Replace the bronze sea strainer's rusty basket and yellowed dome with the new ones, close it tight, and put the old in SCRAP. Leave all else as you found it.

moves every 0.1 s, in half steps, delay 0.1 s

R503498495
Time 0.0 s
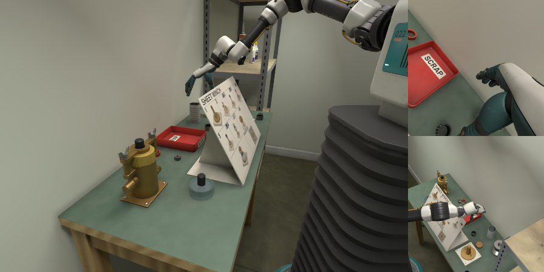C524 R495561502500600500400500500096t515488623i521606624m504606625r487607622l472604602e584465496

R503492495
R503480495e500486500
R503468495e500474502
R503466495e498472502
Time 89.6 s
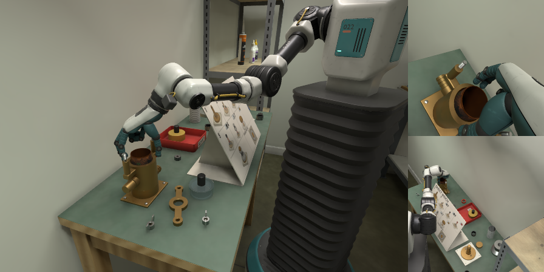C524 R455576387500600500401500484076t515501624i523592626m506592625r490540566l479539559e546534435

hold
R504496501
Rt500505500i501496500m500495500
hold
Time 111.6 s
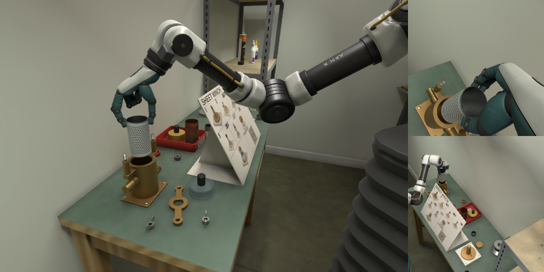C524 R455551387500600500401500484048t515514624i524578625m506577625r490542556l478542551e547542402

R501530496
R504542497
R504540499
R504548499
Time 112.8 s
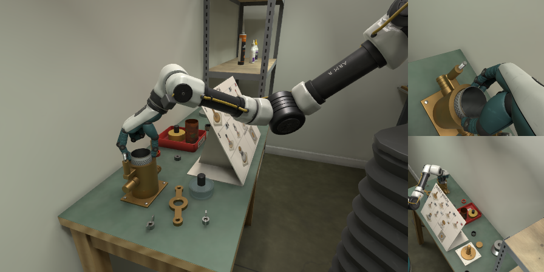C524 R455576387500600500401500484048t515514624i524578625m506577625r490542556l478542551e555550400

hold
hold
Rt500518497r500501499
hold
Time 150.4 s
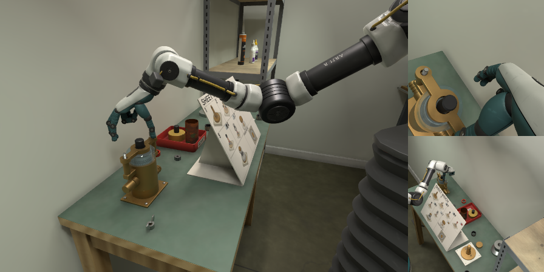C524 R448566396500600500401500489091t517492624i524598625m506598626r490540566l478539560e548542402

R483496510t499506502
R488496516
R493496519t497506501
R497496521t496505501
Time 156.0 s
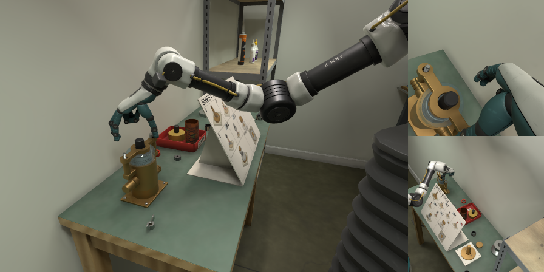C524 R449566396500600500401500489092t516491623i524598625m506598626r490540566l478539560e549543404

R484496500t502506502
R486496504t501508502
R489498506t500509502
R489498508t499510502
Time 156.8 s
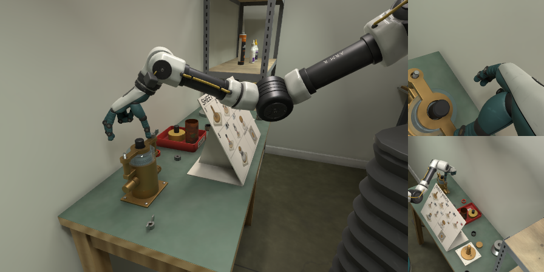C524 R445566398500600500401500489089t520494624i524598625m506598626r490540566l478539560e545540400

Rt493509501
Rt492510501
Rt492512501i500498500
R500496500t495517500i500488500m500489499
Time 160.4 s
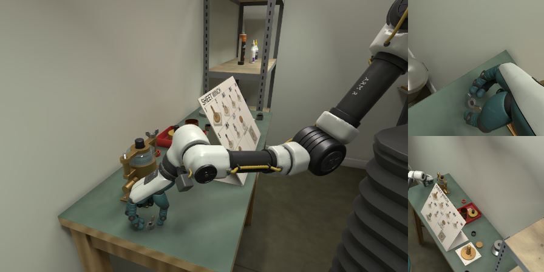C524 R466604353500600500401500489030t515525625i524569625m506569625r490540566l479539559e568564372

hold
hold
Rt500506500i500496500m500496500
hold
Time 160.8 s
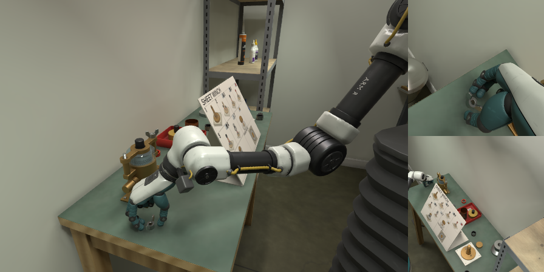C524 R466604353500600500401500489029t515525625i524569625m506569625r490540566l479539559e568565372

Rt500506500i500495500m500496500
Rt500505500i500495500m500495500
Rt500505500i500495500
Rt500505500i500495500m500495500
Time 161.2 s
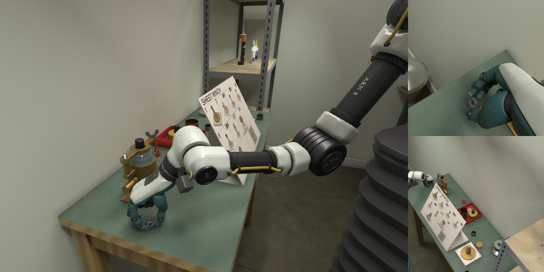C524 R466604353500600500401500489016t515532625i524563625m506564625r490540566l479539559e568565372

Rt500505500i500495500m500495500
Rt500500499i500499500m500495500
Rt501504499i500498500m500499500
Rt501510497i499496499m500498499r500500499l500500499
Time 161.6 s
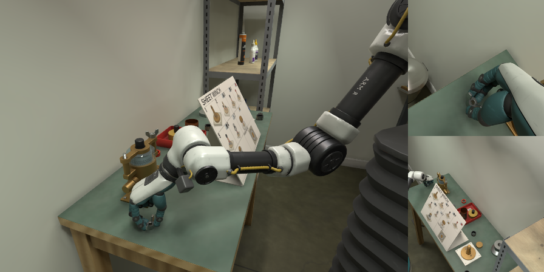C524 R466604353500600500401500489012t515533625i524560626m506559626r490540566l479539559e568564372

Rt502515496i499494498m500497498r500500497l500500497
Rt501512496
R502490500t501512497i499493498m500495498r500500497
R500466500r500500497l501501498
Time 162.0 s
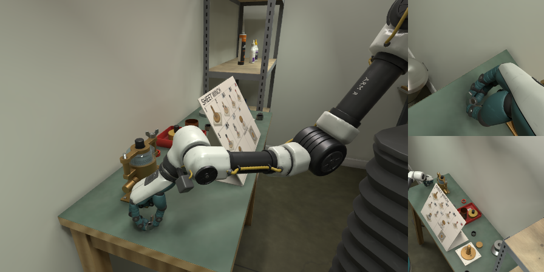C524 R466604353500600500401500489009t515536624i524560626m507560625r490540563l479539557e568565372

R498434502l501501498
R495398505t502512496r500500497l501501498
R493380509m499494497r500500497l500500498
R490368514
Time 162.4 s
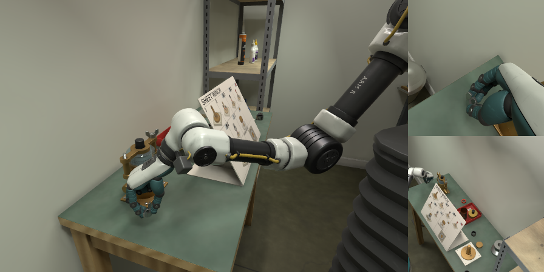C524 R465592354500600500401500489009t514536625i524560626m507560625r490540560l479540554e566563373

R486370518t502512496i498493497r500501497l500500498
R474378532l500501498
R462386544m500495498
R450402560r499501499
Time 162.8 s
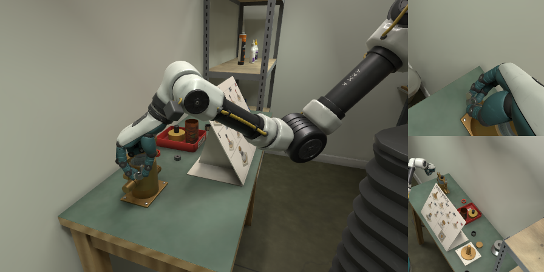C524 R462571357500600500401500489009t515536625i524560626m506559625r490541557l479540552e557557375

R445422566
R452460559
R464492543t502513496i499492498r500502499l500501499
R481506523t502515495i499491497m500494497
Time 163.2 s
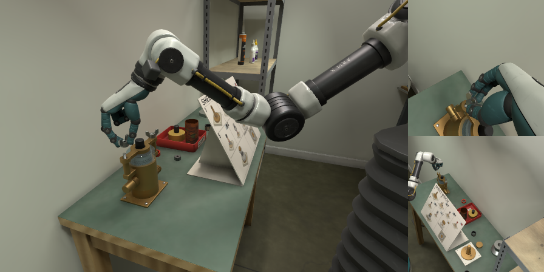C524 R451557370501600500401501489009t515536625i524560625m506560625r490541556l478541551e545546382

hold
hold
hold
hold
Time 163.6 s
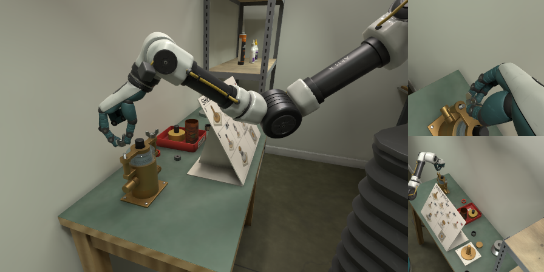C524 R449558372500600500401500489009t514536625i524559625m507559625r490543556l478542551e544545383

R504498499
R504510499
R506524497
R506528497
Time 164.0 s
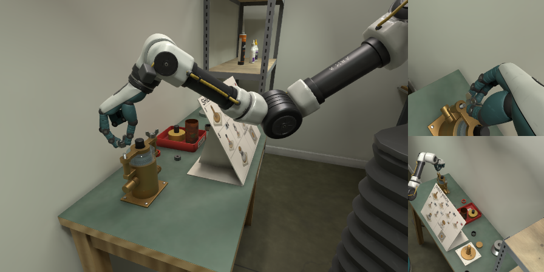C524 R449558372500600500401500489009t514536625i524559625m507559625r490543556l478542551e545545384

R506522497
R504516499
R504512499
hold
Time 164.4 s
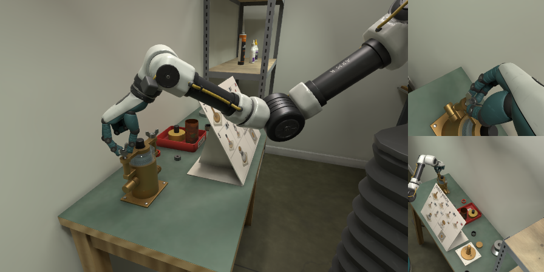C524 R450564372500600500401500489009t514536625i524559625m507559625r490543556l478542551e546547384

hold
hold
Rt503515495m499494498
hold
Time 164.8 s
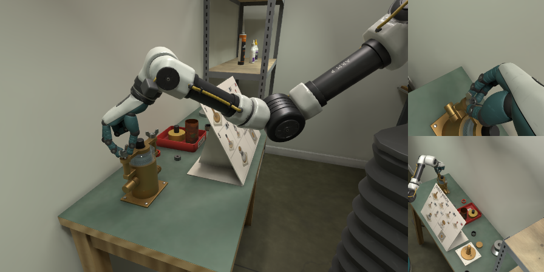C524 R450565372500600500401500489009t514536625i524559625m507560625r490543556l478542551e547548384

hold
hold
R504494497
hold
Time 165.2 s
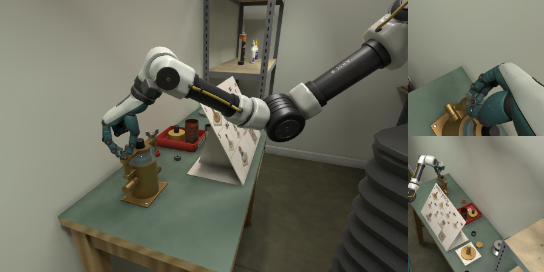C524 R450565372500600500401500489009t515536625i524559625m506559625r490543556l478542551e547548384

hold
Rt502508498i499495499m500497499
Rt501500500i500499500m500499500
Rt500498500i500502500m500502500
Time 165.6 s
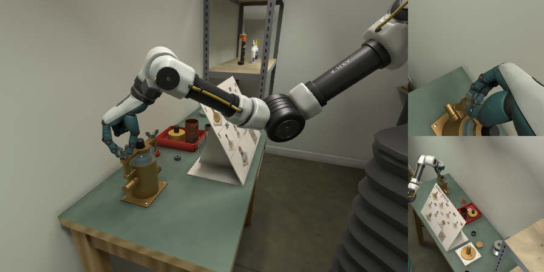C524 R450565372500600500401500489009t515536625i524560626m506560625r490543556l478542551e547548384

Rt500496500i500504500m500504500
Rt500489499i500510499m500511499r500499502l500499501
R504496499t501477499i499520499m500522499r500497503l501497503
Rt500469499i499526500m500527500r500498506l500499504
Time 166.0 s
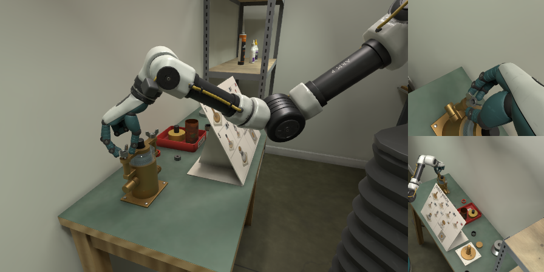C524 R450565372500600500401500489024t514528624i525567625m506567625r490542557l478541551e547548384

Rt500471500i499528500m500526501r500499504l500499503
Rm500517500r500500503l501499506
Rr500500502
Rr500500502
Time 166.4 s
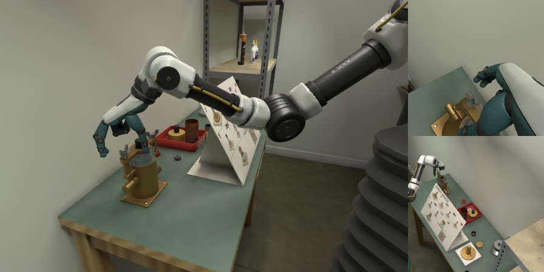C524 R450565372500600500401500489083t515498624i524596626m506595626r490541561l478539555e547548384

Rr500500502
R498496498r500500502
R488496498r500500502
R477496495r500500502
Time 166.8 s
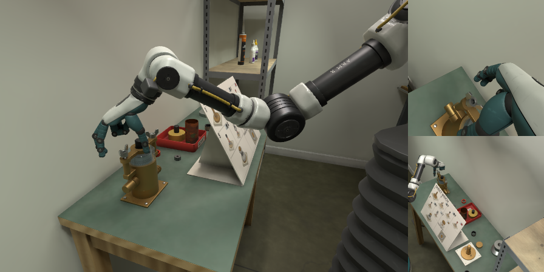C524 R449565372500600500401500489088t515495624i524598625m506598625r490540564l479539559e547547384

R471498494
R471498494
R475496491
R482494488
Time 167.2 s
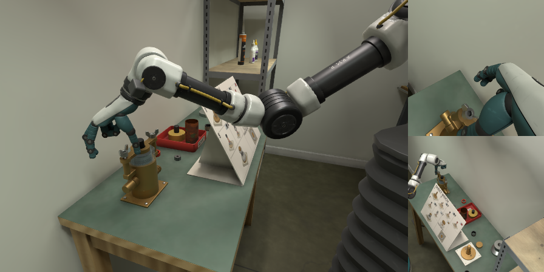C524 R444565371501600500401500489088t515495624i524598625m506598625r490540566l479539559e543544380

R487494482
R491496481
R489496481
R486496486
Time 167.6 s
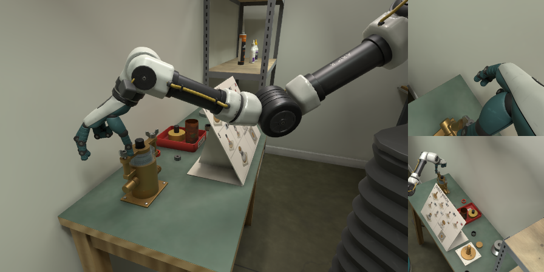C524 R440565368500600500401500489088t515495624i524598625m506598625r490540566l479539559e541541377

R482496488
R483496494
R482496499
R482496504
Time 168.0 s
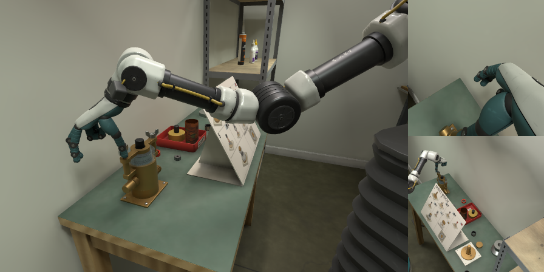C524 R437565366501600500401500489091t515492624i524598625m506598625r490540566l479539559e538538374

R483496508t500505501
R486496514t499506501
R489496520t497507501
R493494523
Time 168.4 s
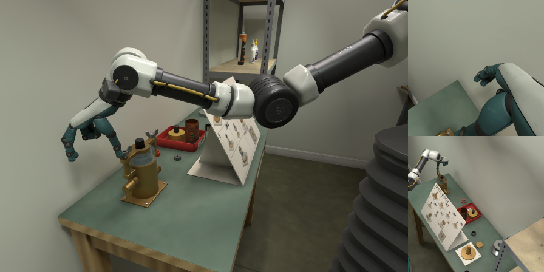C524 R434565368500600500401500489090t519493624i524598625m506598625r490540566l479539559e536534373

R497494525t494506501
R504496526t491505501
R512496525t489504500
R517498522t493500499
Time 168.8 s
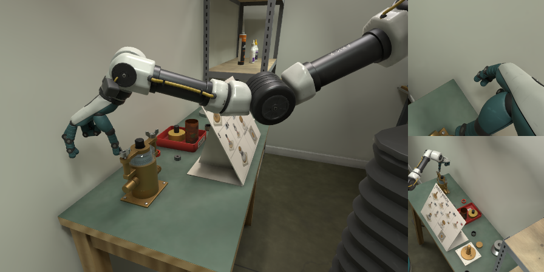C524 R432565371500600500401500489085t518498625i524598625m506598625r490540566l479539559e535532375

R523496517t494497499
R523496509t496494499
R527496502t497493499
R526496498t498492499
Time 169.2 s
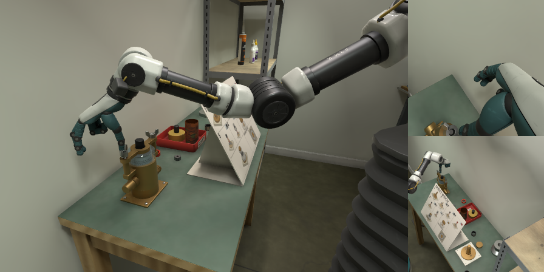C524 R436565374500600500401500489082t513501625i524598625m506598625r490540566l479539559e537536378

R525496494
R523496489t502493498
R518496483t503494499
R515496478t504495499
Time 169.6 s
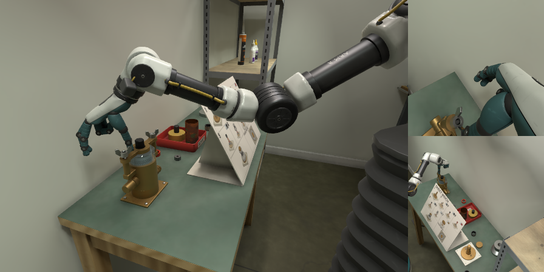C524 R440565374500600500401500489087t510496624i524598625m506598625r490540566l479539559e540540380

R509496477t505496499
R505496475
R499496476t506499500
R493496479
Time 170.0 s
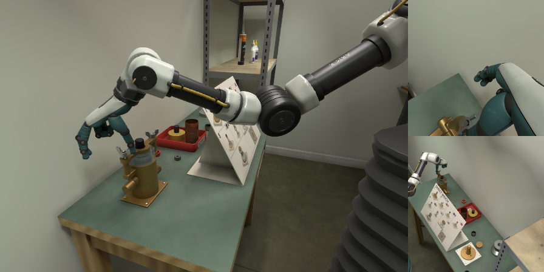C524 R441565370500600500401500489091t512492623i524598625m506598625r490540566l479539559e541541378

R489496481t506501501
R486496486t505503501
R482496488t505505501
R481496497
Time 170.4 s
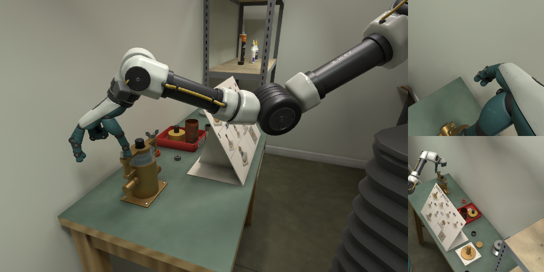C524 R438565367500600500401500489093t516490623i524598625m506598625r490540566l479539559e539539374

R480496501t503506501
R485496506t501506502
Rt499506502
Rt498507502
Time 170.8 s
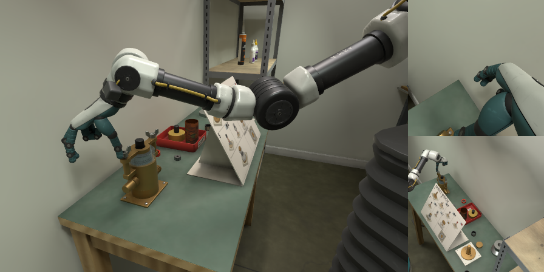C524 R435565367500600500401500489090t519493624i524598625m506598625r490540566l479539559e536535373

Rt497506501
Rt496505501
Rt496504500
Rt495504500
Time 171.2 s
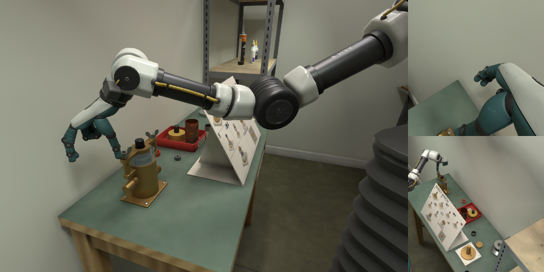C524 R434565367500600500401500489087t518496625i524598625m506598625r490540566l479539559e536534373

R500496502
R497496506t496502500
R494494513t496502500
R493494519t496501500
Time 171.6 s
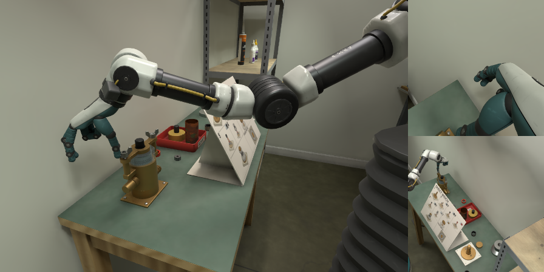C524 R434565367500600500401500489086t516497625i524598625m506598625r490540566l479539559e536534373

R497496523t495501500
R503496522
R509496521t494500500
R515496520t494498499
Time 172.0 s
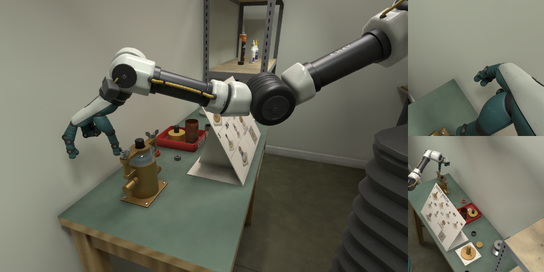C524 R433565371500600500401500489084t517499625i524598625m506598625r490540566l479539559e535533374

R519496518t494497499
R524498511t496496499
R525498505t497495499
R526498500t498493498
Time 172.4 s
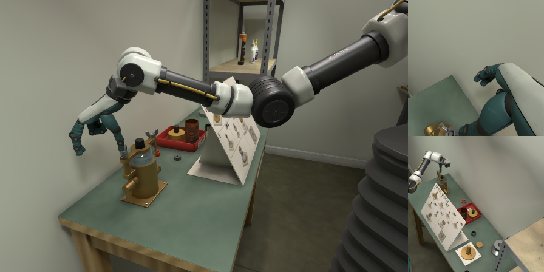C524 R435565374500600500401500489083t513500625i524598625m506598625r490540566l479539559e537535378

R526498496t499492498
R525496490t501493498
R522496485t503494499
R515496480
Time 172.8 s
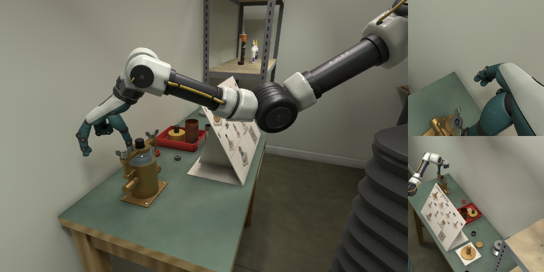C524 R439565374500600500401500489087t510496624i524598625m506598625r490540566l479539559e540539380

R511496476t505496500
R507496477t505497500
R503496475t506498500
R495496477t506499500
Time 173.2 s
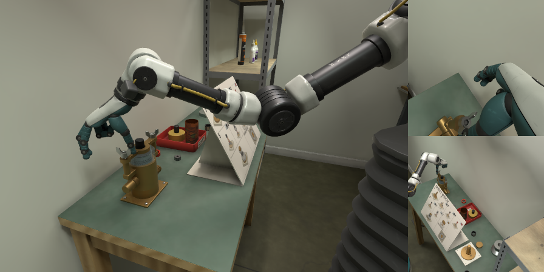C524 R441565370500600500401500489091t512492623i524598625m506598625r490540566l479539559e541541378

R491496479t506501501
R486496484
R484496488t505504501
R481494493t504505501
